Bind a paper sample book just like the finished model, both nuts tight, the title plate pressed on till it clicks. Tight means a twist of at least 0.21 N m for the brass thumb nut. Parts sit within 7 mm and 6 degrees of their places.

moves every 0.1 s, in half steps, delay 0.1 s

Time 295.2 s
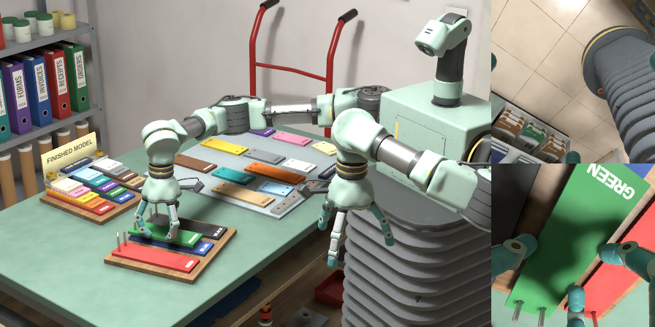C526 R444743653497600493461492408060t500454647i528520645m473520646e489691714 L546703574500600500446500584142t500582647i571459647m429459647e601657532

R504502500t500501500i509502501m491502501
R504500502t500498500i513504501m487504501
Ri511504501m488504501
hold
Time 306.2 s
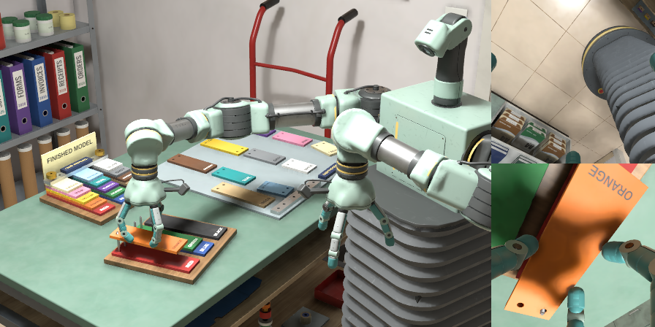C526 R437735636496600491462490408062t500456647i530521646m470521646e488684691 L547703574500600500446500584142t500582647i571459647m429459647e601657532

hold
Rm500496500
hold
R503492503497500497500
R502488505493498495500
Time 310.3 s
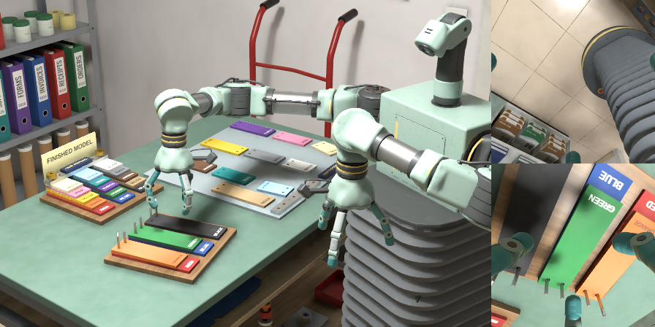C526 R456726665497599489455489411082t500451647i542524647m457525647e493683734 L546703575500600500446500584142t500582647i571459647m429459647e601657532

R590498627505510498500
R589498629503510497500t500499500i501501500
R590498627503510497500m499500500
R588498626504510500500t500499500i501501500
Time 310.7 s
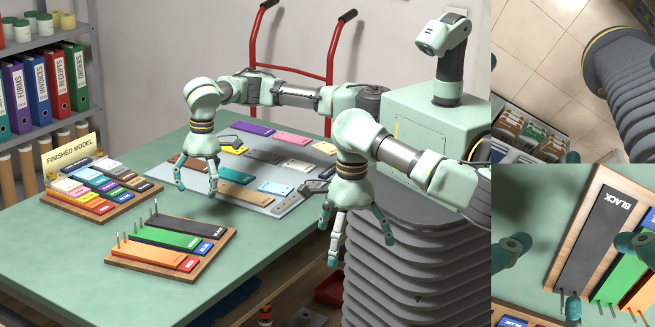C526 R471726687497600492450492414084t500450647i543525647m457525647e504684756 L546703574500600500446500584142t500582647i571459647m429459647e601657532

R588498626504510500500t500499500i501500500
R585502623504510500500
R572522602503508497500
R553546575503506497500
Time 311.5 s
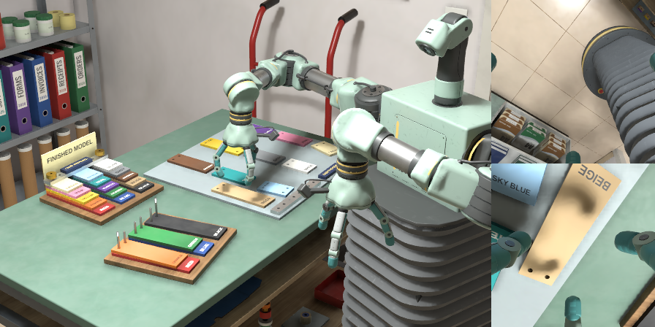C526 R491737716497600496443495418086t500449647i544525647m456525647e528681780 L546703574500600500446500584142t500582647i571459647m429459647e601657532

hold
R504496500
hold
R503500499
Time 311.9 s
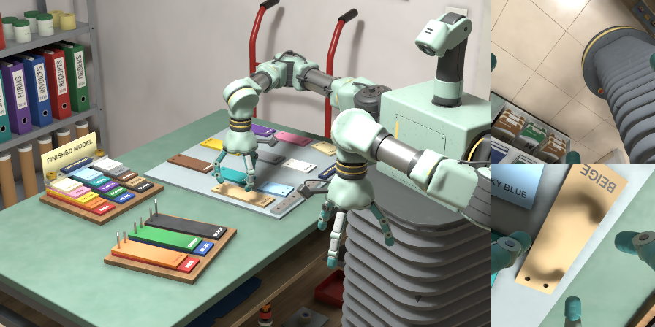C526 R491739716497600496443495418086t500449647i544525647m456525647e528681780 L546703575500600500446500584142t500582647i571459647m429459647e601657532

R502518501
R502540501
R502550501
R503546499
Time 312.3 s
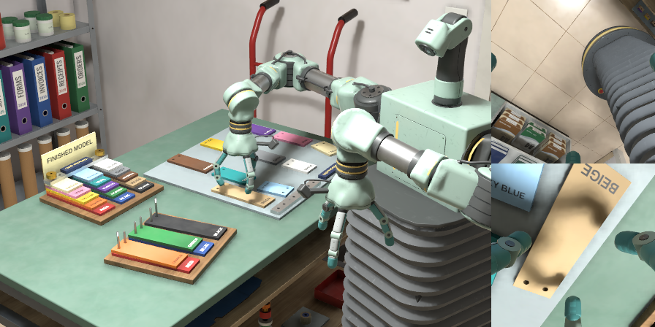C526 R491743716498600496443495418086t500449647i544525647m456525647e528681780 L546703574500600500446500584142t500582647i571459647m429459647e601657532

R503532499499500502500
R503518499
hold
hold
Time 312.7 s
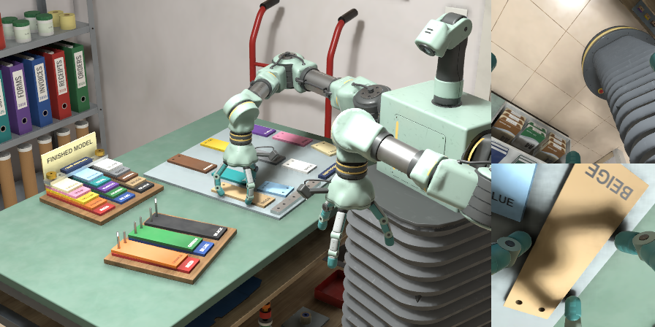C526 R491749716497600496443495418086t500449646i544525647m456525647e528682779 L546703575500600500446500584142t500582647i571459647m429459647e601657532

hold
Rt500509500i493496500m507496500
Rt500512500i489494500m510494500
Rt500512500i490494500m510494500
Rt500501500i499499500m501499500
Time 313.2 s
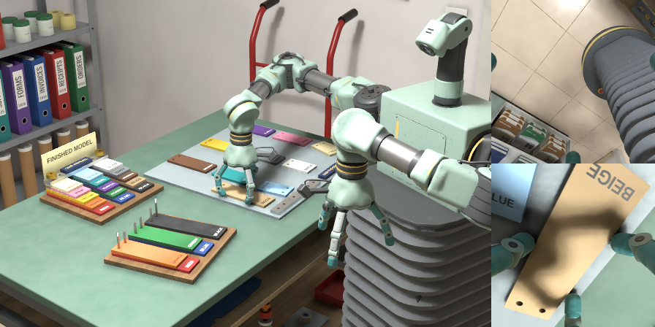C526 R491749716497600496443495418072t500454647i537522647m463522647e528682779 L546703575500600500446500584142t500582647i571459647m429459647e601657532

Rt500504499i497497499m503497499
Rt500508499i493495498m507495498
Rt500508499m508495498
Rt500511498i492494498m509494498
hold
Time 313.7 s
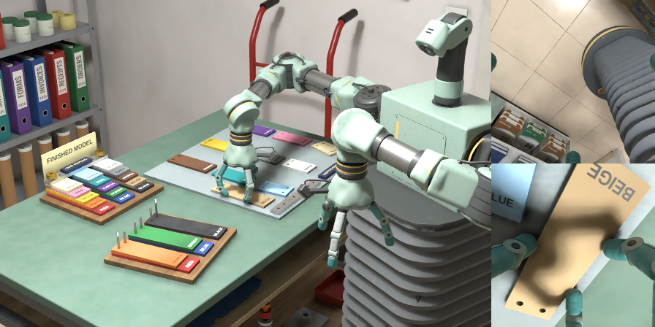C526 R491749716497600496443495418065t500454647i532520645m468520645e528682779 L546703575500600500446500584142t500582647i571459647m429459647e601657532

hold
Rt500511499
hold
R503496499t500510499i497495500m503495500
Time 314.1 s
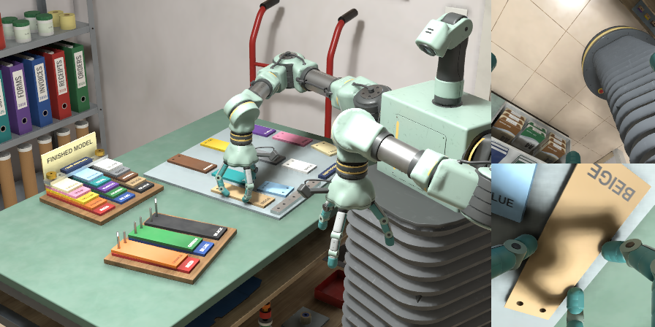C526 R491749716497600495443494418063t500455647i531520645m470520645e528682780 L546703575500600500446500584142t500582647i571459647m429459647e601657532

R503492499t500509499m502495500
R503476499t500508499i498496500m501496500
R503452499i499496500
R503428499i500496499m500496499
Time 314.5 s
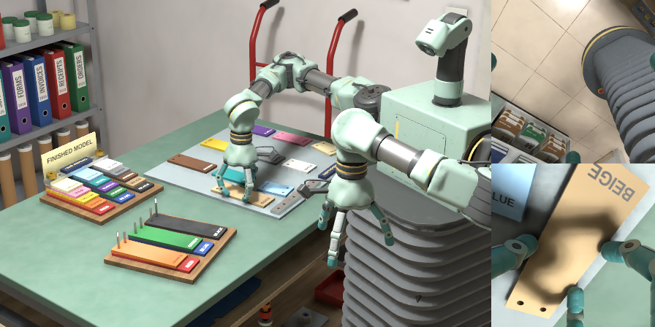C526 R491747716497600495443494418062t500455647i530521646m470520646e528681780 L546703575501600500446500584142t500582647i571459647m429459647e601657532

R504414500t500507499
R497412492
R483412478500498500500
R458428450500494500500i501496500m499496500
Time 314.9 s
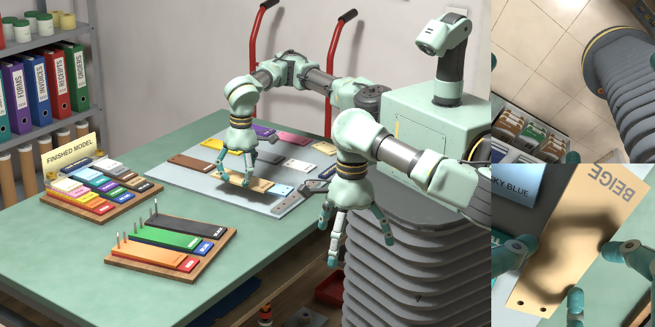C526 R491733716497600495443494418063t500455647i530521646m470520646e527681779 L547703575500600500446500584142t500582647i571459647m429459647e601657532

R432456419499488502500e403518420
R413482394497486501500e391518399
R404494383497484501500e394516386
R403496381497486501500e403508381
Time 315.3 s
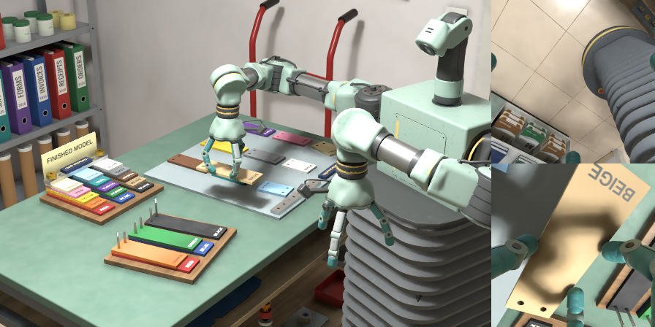C526 R478726702497600494449493414063t500455647i531521646m470521646e510683763 L546703574500600500446500584142t500582647i571459647m429459647e601657532

R404496383498484504500
R405496386498486506500
R410496390496486505500
R425504410497488503500
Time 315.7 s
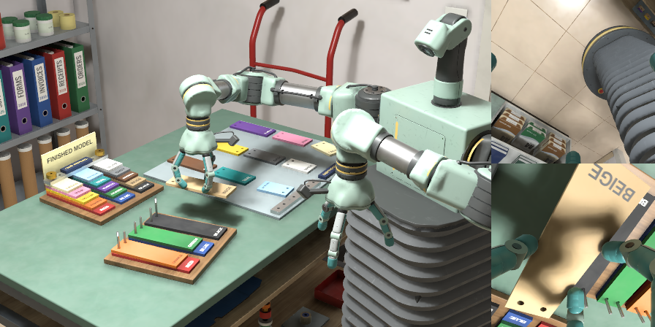C526 R461726682497600493457492410063t500455647i531521646m470521646e496684742 L546703574500600500446500584142t500582647i571459647m429459647e601657532

R452520443
R479526474
R496518494
hold
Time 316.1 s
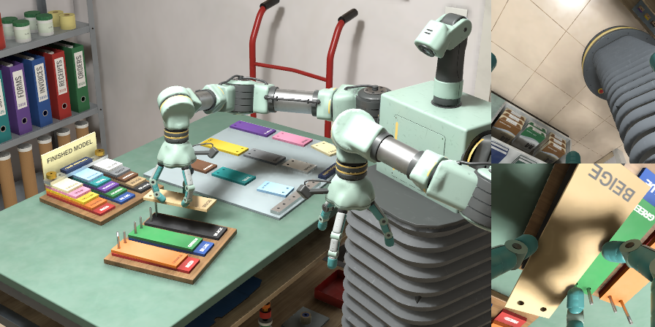C526 R452729671497600492461491408063t500455647i531521646m470521646e493685734 L546703574500600500446500584142t500582647i571459647m429459647e601657532

hold
hold
hold
R502500501
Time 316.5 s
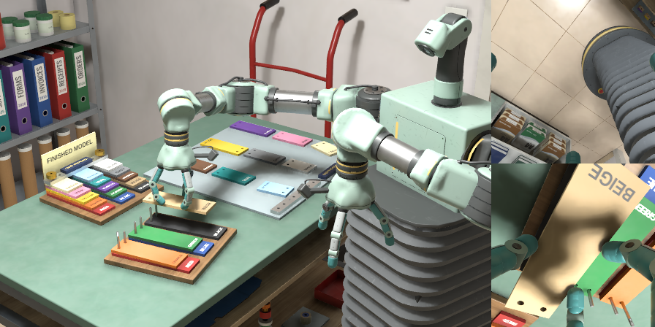C526 R452730672496600491461490409063t500455647i531521646m470521646e493685734 L546703575500600500446500584142t500582647i571459647m429459647e601657532

R502502501500498500500
R504504502
R504504502
R504504502
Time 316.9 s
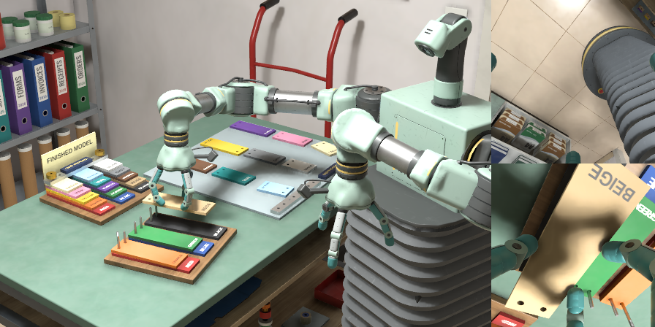C526 R452731672497600491461490408063t500455647i531521646m470521646e493686734 L546703574500600500446500584142t500582647i571459647m429459647e601657532

R503502499
R503500499
hold
Ri501495500
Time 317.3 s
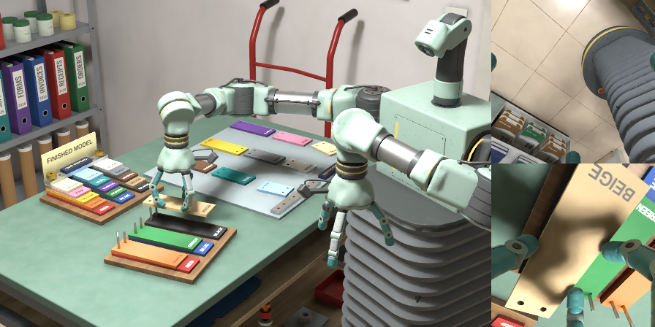C526 R452732672497600491461490408063t500455647i531521646m470521646e493686734 L546703574500600500446500584142t500582647i571459647m429459647e601657532

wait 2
R503502499i500497500m500497500
R503506499
R503510499
R504508502
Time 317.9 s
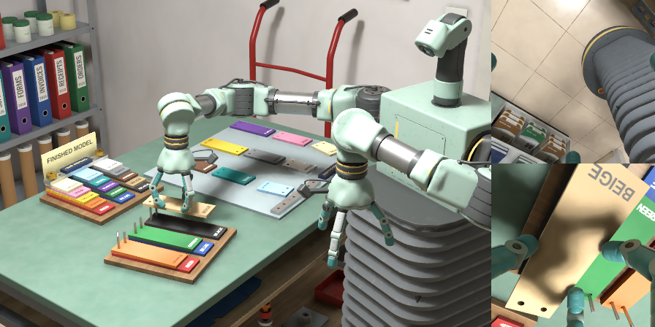C526 R452733672497600491461490408063t500455647i531521646m470521646e493687734 L546703574500600500446500584142t500582647i571459647m429459647e601657532

R504508502
R504506502
hold
hold
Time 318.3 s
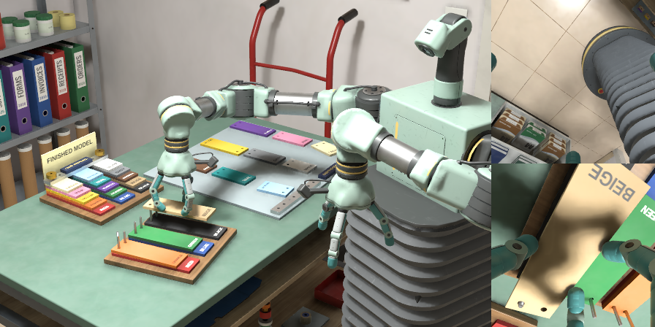C526 R452735672497600491461491408063t500456647i531521646m470521646e493688735 L546703575500600500446500584142t500582647i571459647m429459647e601657532

R503496499
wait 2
R503512499
R503528499
R503542499
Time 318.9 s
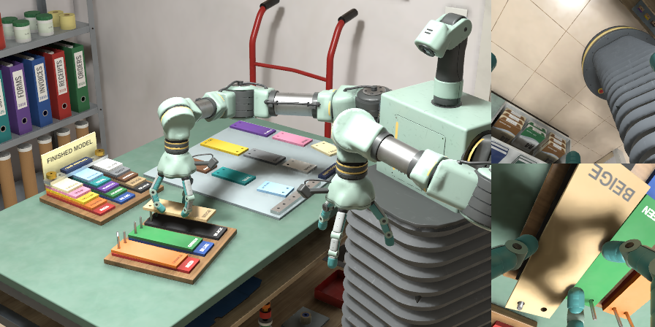C526 R452737672497600491461490408063t500456647i531521646m470521646e493689735 L546703574500600500446500584142t500582647i571459647m429459647e601657532

R504542500
R503532499
R504520502t500506499
R502508501t500504500i502498500m497498500
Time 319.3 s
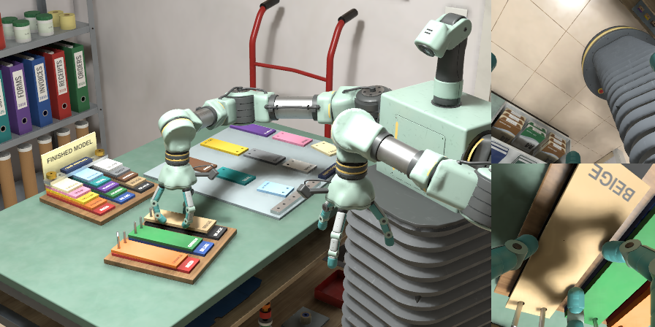C526 R452744672497600491462490408063t500456647i531521646m470521646e494693735 L546703574500600500446500584142t500582647i571459647m429459647e601657532

R504504502t500499500i507501500m492501500
Rt500497500i511503501m489503501
R503498499t500496499i510503500m490503500
Rt500497500
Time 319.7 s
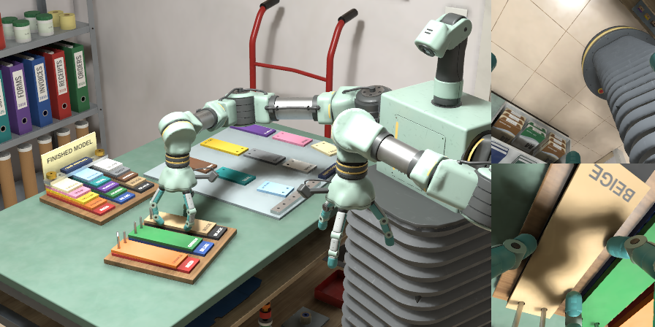C526 R452745672497600491461490408077t500453647i540523647m460523647e494693735 L546703574500600500446500584142t500582647i571459647m429459647e601657532

Rt500499500i502501500m498501500
hold
R504492500
R504470500
R504444502
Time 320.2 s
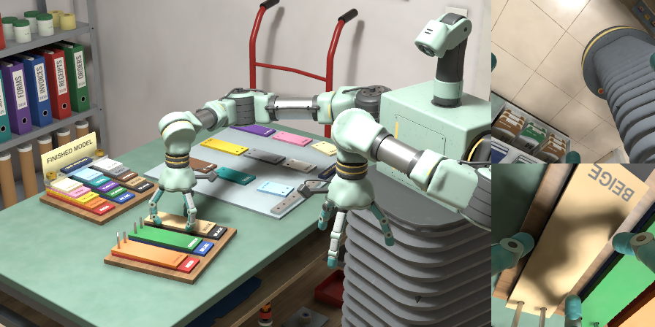C526 R452744672497600491461491408081t500451647i542524647m458524647e494693735 L546703574500600500446500584142t500582647i571459647m429459647e601657532

R503420503
R506412511
R514422543500502500500
R526440583
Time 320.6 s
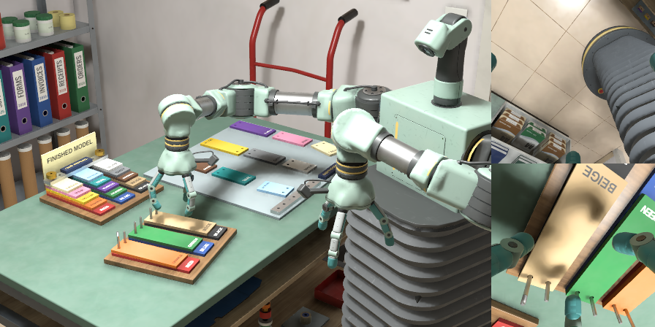C526 R453730674496600491461490408081t500452647i542524647m458524647e494686736 L546703574500600500446500584142t500582647i571459647m429459647e601657532

R537466622502504501500
R542484642502506501500
R545494651
R545498651501506498500t500499500i501500500m499501500
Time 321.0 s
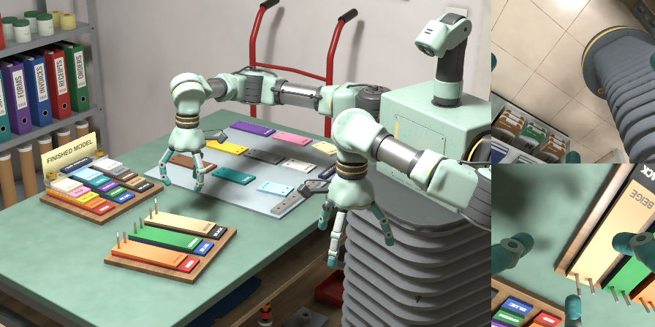C526 R459726697495600492458491410081t500452647i542524647m458524647e504683756 L547703575500600500446500584142t500582647i571459647m429459647e601657532

R545498651501506498500
R545498649501506498500
R545496649503506499500
R545496649503506499500i501501500
